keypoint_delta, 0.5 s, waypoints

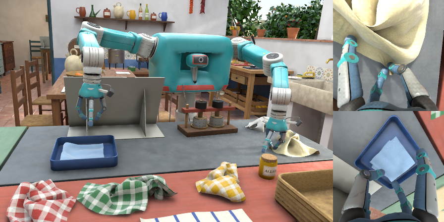R -260 302 982, -6 100 0, -97 -6 -25, 26, tips 0 -20 123, 78 0 121, 0 19 123, -75 0 122. L 468 436 1110, 1 100 0, 68 -1 -73, 0, tips 0 5 124, 84 0 117, 0 -7 126, -83 0 118. Base. Camera 452, 1 26 96, 100 -4 0

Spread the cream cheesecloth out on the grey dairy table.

R500500500505500500496500498t500500501i500500500m500500500r500500500 L478470504498500499500500501t500468472i494500503m500545454r507500503 B500500500
